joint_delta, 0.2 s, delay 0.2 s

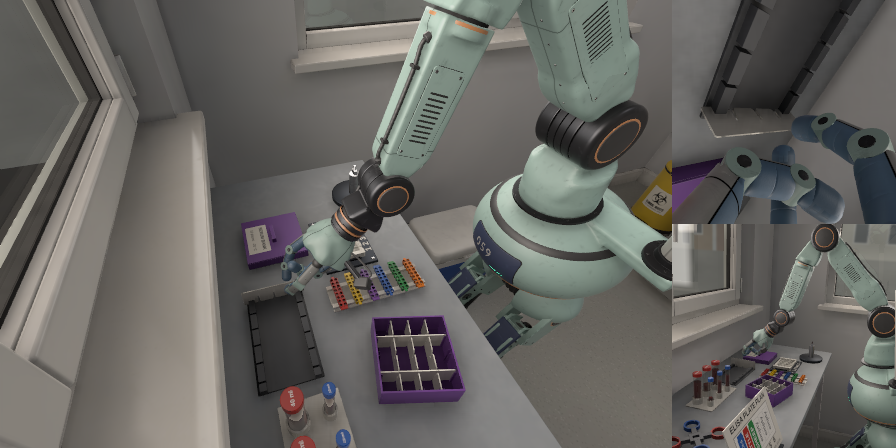R joints 0 27 127 7 -23 -3, 523 -9 89, 65 -4 -76, 76 -6 65, 24, tips 0 28 102, 13 7 147, -14 7 146. Torso joints 269. Base. Camera 565 369 595, -23 -68 -69, -95 32 -1

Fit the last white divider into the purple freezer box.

R557534416308599625499i499500500m500500500
